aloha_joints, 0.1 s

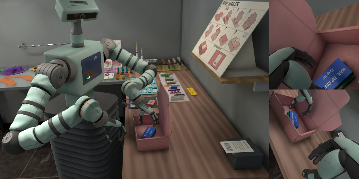R joints 0 56 6 135 97 -92 20, 339 -278 149, 0 0 -100, 71 70 0, 22, tips 12 22 104, 18 57 106, 3 56 105. L joints 61 25 -75 114 63 -118 132, 391 -16 76, -1 0 -100, -100 4 1, 58, tips 12 -4 105, 17 -74 105, 3 -74 105. Torso joints 297. Base. Camera 712 -929 688, -36 85 -40, 93 37 -6
[1.062, 0.430, -1.312, 1.989, 1.097, -2.061, 2.304, 0.72, 0.012, -0.004, 0.105, 0.017, -0.074, 0.105, 0.003, -0.074, 0.105, -0.006, 0.975, 0.102, 2.360, 1.694, -1.607, 0.345, 0.27, 0.012, 0.022, 0.104, 0.018, 0.057, 0.106, 0.003, 0.056, 0.105, 0.297, 0.000, 0.000, 0.000]

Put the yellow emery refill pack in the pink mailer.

[1.126, 0.487, -1.234, 2.118, 1.415, -2.279, 2.481, 0.68, 0.012, -0.006, 0.105, 0.017, -0.073, 0.105, 0.003, -0.074, 0.105, -0.005, 0.975, 0.101, 2.360, 1.694, -1.607, 0.346, 0.26, 0.013, 0.022, 0.104, 0.018, 0.057, 0.106, 0.003, 0.056, 0.105, 0.297, 0.000, 0.000, 0.000]
